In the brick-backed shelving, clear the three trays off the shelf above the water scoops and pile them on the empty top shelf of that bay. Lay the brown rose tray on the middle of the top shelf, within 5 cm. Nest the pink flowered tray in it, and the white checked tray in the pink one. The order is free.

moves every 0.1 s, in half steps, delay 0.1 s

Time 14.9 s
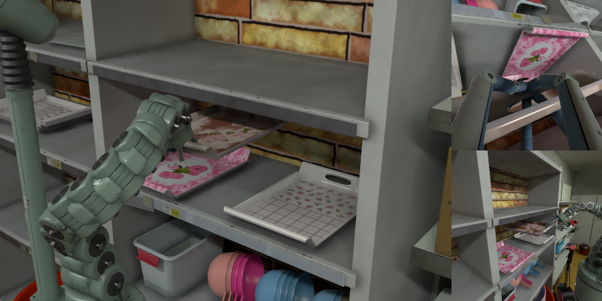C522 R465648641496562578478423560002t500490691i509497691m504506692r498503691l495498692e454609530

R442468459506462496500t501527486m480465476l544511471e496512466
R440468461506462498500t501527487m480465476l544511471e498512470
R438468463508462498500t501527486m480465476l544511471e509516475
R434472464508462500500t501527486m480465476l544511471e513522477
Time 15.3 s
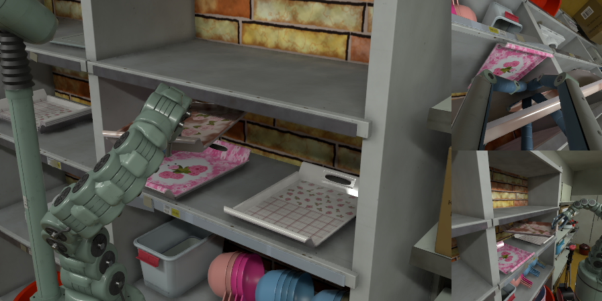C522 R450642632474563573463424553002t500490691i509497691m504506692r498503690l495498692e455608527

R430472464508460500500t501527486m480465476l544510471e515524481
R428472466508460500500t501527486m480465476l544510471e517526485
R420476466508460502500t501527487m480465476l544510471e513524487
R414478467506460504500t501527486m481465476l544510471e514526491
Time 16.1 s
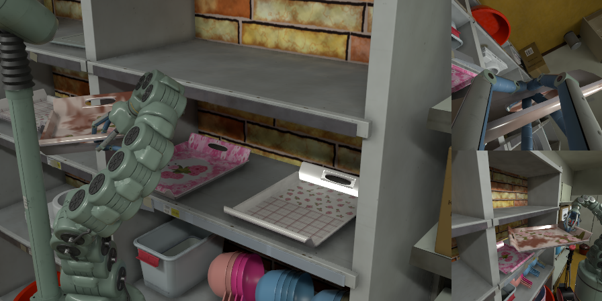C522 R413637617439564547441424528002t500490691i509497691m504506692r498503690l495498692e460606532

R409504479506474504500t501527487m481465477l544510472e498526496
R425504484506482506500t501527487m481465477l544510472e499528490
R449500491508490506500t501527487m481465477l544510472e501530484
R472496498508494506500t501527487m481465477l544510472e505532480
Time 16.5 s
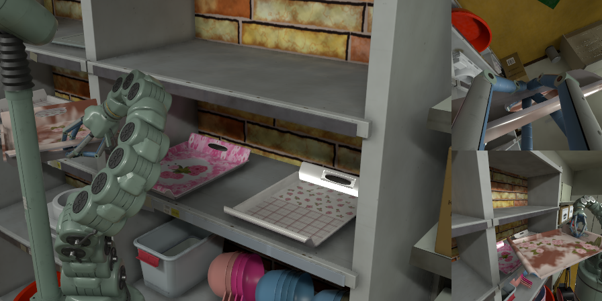C522 R395639612433566535437425519002t500490691i509497692m504506692r498503690l495498692e458604536

Rt501527487m481465477l544510472e507536476
R498492500t501527487m481465477l544510472e511536473
R502492500515500511500t501527487m481465477l543510472e514536469
R502492500519500515500t501527487m481465477l543510472e514538469
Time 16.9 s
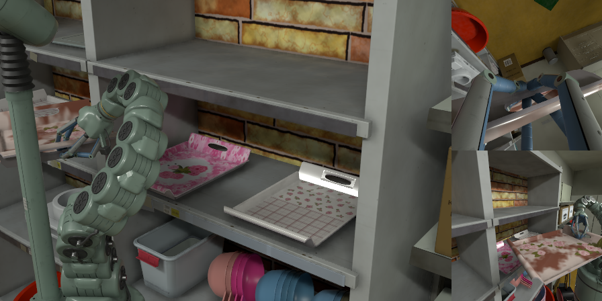C522 R392640611432565533437425518002t500490691i509497691m504506692r498503690l495498692e457604537

R500492498517500511500t501527487m481465477l543510472e513532477
Rt501527487m481465477l544510472e509526485
R504494502512500507500t501527487m482465477l544510472
R504492502515500509500t501527487m482465477l543510472
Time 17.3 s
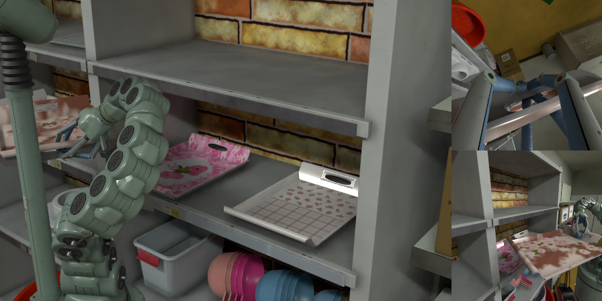C522 R392639611430562535439422515002t500490691i509497691m504506692r498503690l495498692e457606535

R504492500517500511500t501527487m482465477l543509472
R504490500t501527487m482465477l543509472
R502480500t501527487m482465477l543509472e500490492
R500468500512500507500t501527487m482465477l543509472e496472496
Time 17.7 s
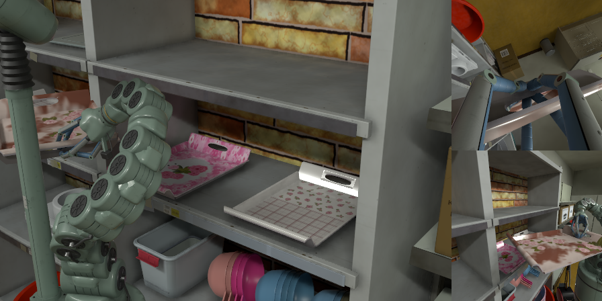C522 R392638611428559537441420513002t500490691i509497691m504506692r498503690l495498692e458608534

R502456500t501527487i460513476m482465477l543509472e506468496
R504446498t501527487m482465477l543509472e512466497
R502436498t501527487m482465478l543509472e510458497
R500440500t501527487m482465478l543509472e510460497
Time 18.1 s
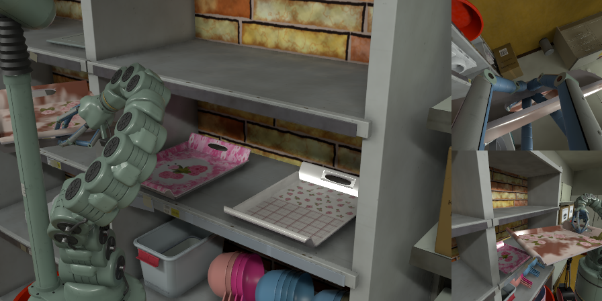C522 R392629612428559537441420513002t500490691i509497691m504506692r498503690l495498692e457599534

R504448500t501527487m482465478l543509472e512466497
R506448498t501527487m482465478l543509472e514466497
R502448498t501527487m482465478l543509472e512466497
R500448498t501527487m482464478l543509472e512466497
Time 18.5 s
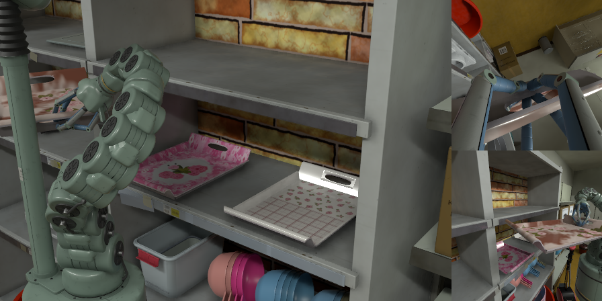C522 R392618612428559537441420513002t500490691i509497691m504506692r498503690l495498692e456588534

R502452498t501527487m482464478l543509472e512468497
R504450498t501527487m483465478l543509472e512466497
R504448498t501527487m483464478l543509472e512464497
R502448498t501527487m483464478l543509472e512464497
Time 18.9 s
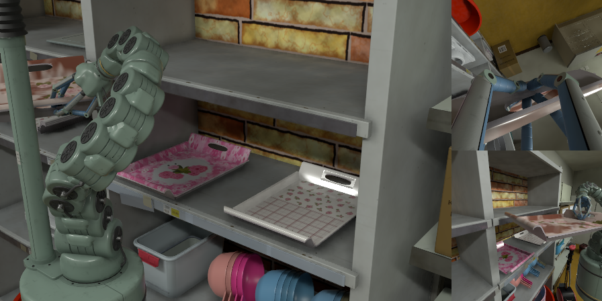C522 R392608612428559537441420513002t500490691i509497691m504506692r498503690l495498692e456578534

R502448500t501527487m483464478l543509472e512466497
R502454500t501527487m483464478l543509472e512468497
R504462498t501527487m483464478l543509472e514476497
R504476498t501527487m483464478l543509472e512492495
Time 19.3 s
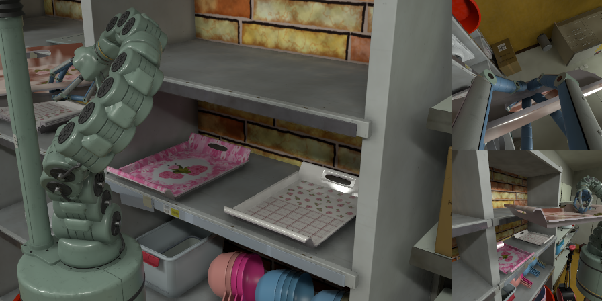C522 R392599612428559537441420513002t500490691i509497691m504506692r498503690l495498692e456568534

R502488498t501527487m483464478l543509472e512504497
Rt501527487m483464478l543508472e510512499
Rt501527487m483464478l543508472e512512499
Rt501527487m483464478l543508472e512512499
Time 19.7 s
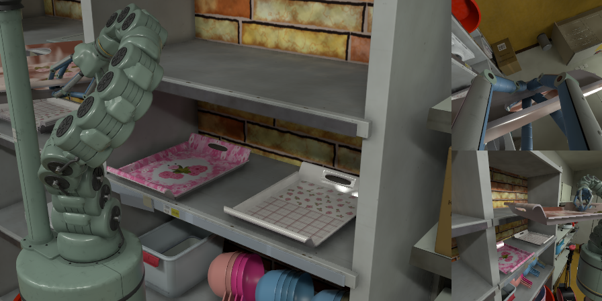C522 R392597612428559537441420513002t500490691i509497691m504506692r498503690l495498692e457566534

Rt501527487m483464478l543508472e512514497
Rt501527487m483464478l543508472e512514497
Rt501527487m483464478l543508472e512514497
Rt501527487m483464478l543508472e512514497
R508494500515504509500t501527487m484464478l543508472e514518495
R520492503515508509500t501527487m484464478l543508472e516520491
R541490512517514509500t501527487m484464478l543508473e515522485
R559490519517520509500t501527487m484464478l543508472e515522481
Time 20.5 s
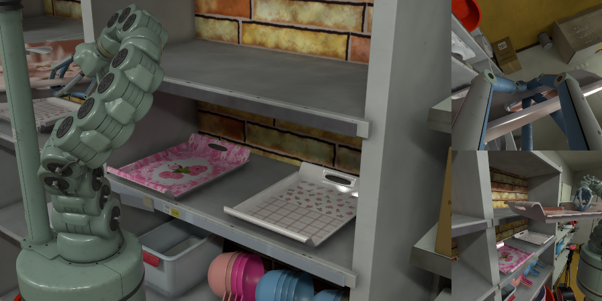C522 R394597612428558538442420513002t500490691i509497691m504506692r498503690l495498692e457566533

R578490528517526509500t501527487m484464478l543508472e513522477
R592490533516532507500t502527487m484464478l543508472e511514479
R598490537514534507500t502527487i459513475m484464478l543508472e509510483
R598492539512536507500t502527487i459513475m484464478l543508472e509510487
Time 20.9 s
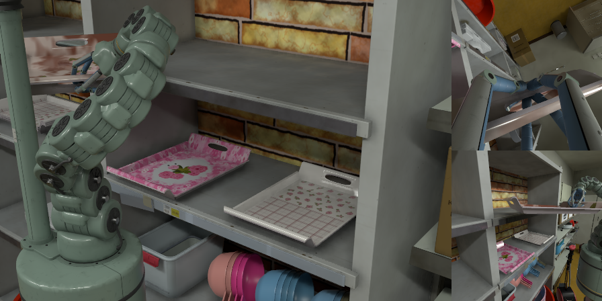C522 R409596619435556551445419520002t500490691i509497691m504506692r498503690l495498692e458568530

R598494539512536505500t502527487i460513475m484464478l543508472e510506493
R598494541512534503500t502527487m484464478l543508472e510502499
R599492543514534503500t502527487m484464478l543508472e510500503
R597494543514534503500t502527487m484464478l543508472e510500505
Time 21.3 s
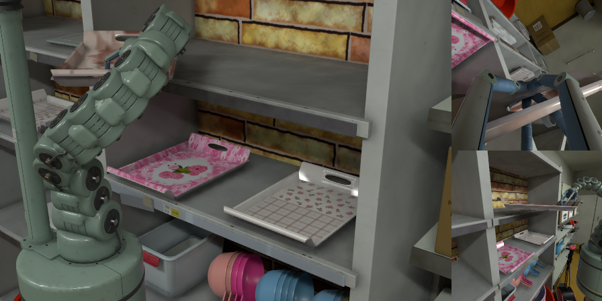C522 R430595628448556564452418533002t500490691i509497691m504506692r498503690l495498692e459566530

R597494543514534501500t502527487m484464478l543508472e513500509
R597496543512534501500t502527487m484464478l543507472e515498515
R597496547514534501500t502527487m485464478l543507472e513496519
R595496547514534499500t502527487m485464478l543507472e509496520
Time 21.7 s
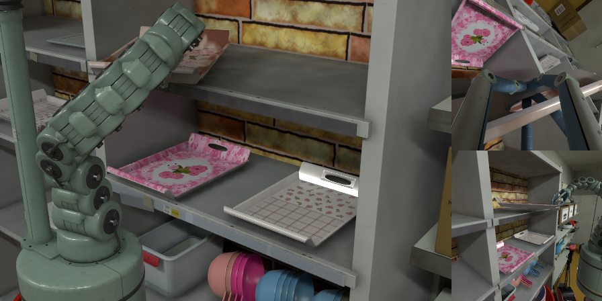C522 R451594638463556574462418543002t500490691i509497691m504506692r498503690l495498692e460564534

R593500547512532499500t502527487m485464479l543507473e514496527
R593500547512532499500t502526487m485464478l543507472e516496531
R593500551512532497500t502527487m485464479l543507473e514496535
R589500549512530497500t502527487m485464478l543507472e514496539
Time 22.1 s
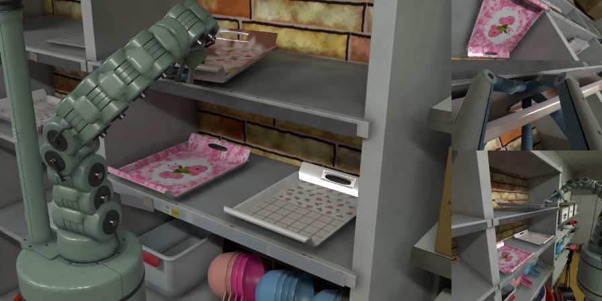C522 R471595649479557580473418551002t500490691i509497691m504506692r498503690l495498692e462560542

R577502546510526499500t502527487m485464479l543507473e514498541
R566506542508522498500t502527487m485464479l543507473e516500541
R554508535508518498500t502527487m485464479l543507473e514502531
R538510526510512495500t502527487m485464479l543507473e513506521
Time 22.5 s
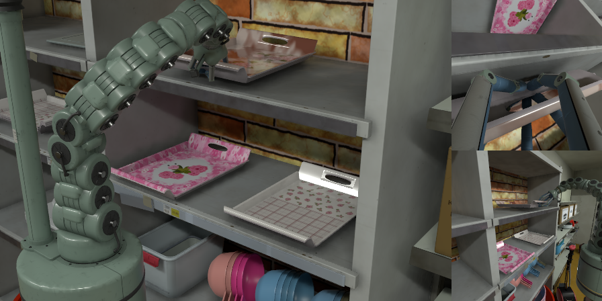C522 R489596660492559581485419557002t500490691i509497691m504506692r498503690l495498692e464558554

R519512515510506495500t502527487m485464478l543507472e513508509
R508512508510502495500t502527487m485464479l543507473e510508501
R504512504510502495500t502526487m485464478l543507472e510508495
R504512500t502526487m485464478l543507472e508508494
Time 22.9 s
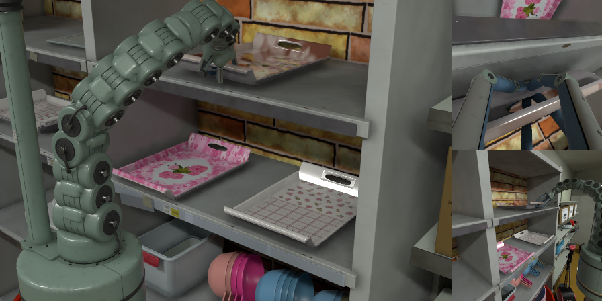C522 R494599664495560580489420559001t500490691i509497691m504506692r498503690l495498692e466559560

R500508500508500496500t502526487m485464478l543507472e508506494
R500506498t502526487m485464478l543507472e508504496
Rt502526487m485464478l543507472e504502494
Rt502526487m485464478l543507472e504504496
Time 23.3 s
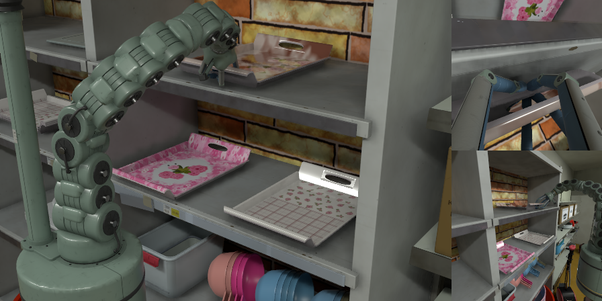C522 R495601665496560580489420559001t500491691i509497691m504506692r498503690l495498692e467560560

Rt502526487m485464478l543507472e506506494
Rt502526488m486464479l543507473e508506494
Rt502526488m486464479l543507473e508506494
Rt502526487m486464478l543507472
Rt502526487m486464478l543507472
R500500500498500494500t501517492i473509486m489477488r515479486l530505484
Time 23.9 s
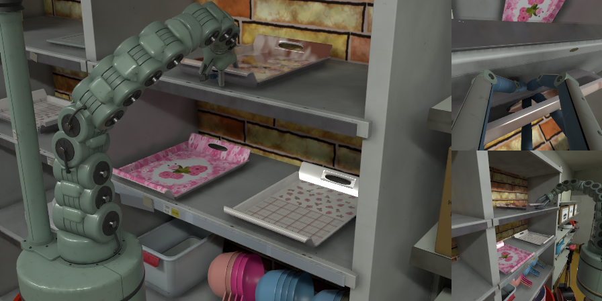C522 R495601665496560580488420559001t500491691i509497691m504506692r498503690l495498692e466560560

R500496500496500496500t500504499i493502498m498494498r504495498l507501497
R500490500500500500500t500499500i501500500m500501500r500501500l499500500
R502486496502500502500t500499500i502499500m501501500r499501500l499500500
R502484494500500502500t500499499m501501499r499501499l500500499
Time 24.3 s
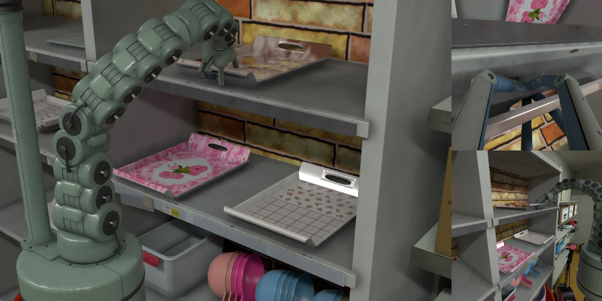C522 R495601665497563577488423563005t500489692i510497692m505507693r497504691l493498693e466558563

R500484494498498502500t500500499i501500499m501501499r499501499l500500499
R498486494t500496499i505498499m504506499r495507500l494498499
R498484492498496502500t500489499i511496500m507510500r492511501l487496499
R497480490t500482499i514495500m509513500r490514501l483495499
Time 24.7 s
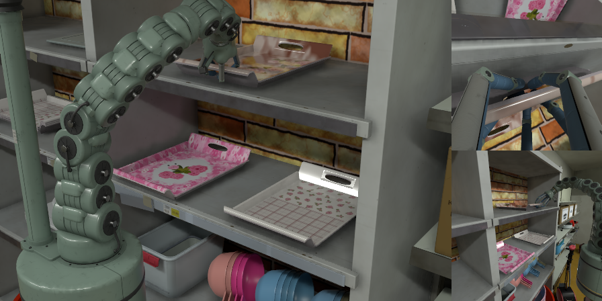C522 R495598663495564577488423563013t500484692i513496691m507510692r494508690l490497693e466557563

R497480490498498500500t500483500i516495500m510513499r489515500l482494499
R497482486496500498500t500485500i517495500m510514499r489515500l483495500
R497480484498502496500t500486501i520493500m510514500r489515500l484495500
R495476482498504494500i513496500m508510500r492511500l488496500
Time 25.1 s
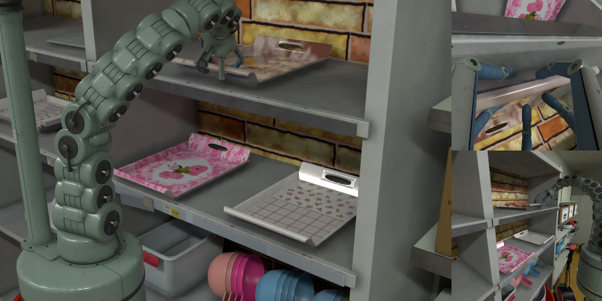C522 R494594661494565576487424564056t500463691i533489691m519527691r481526691l468490691e465555564

R491472476498506494500t500496500i505498500
R484470471498506492500i499500500
R476468463498506492500
R467468456496506492500
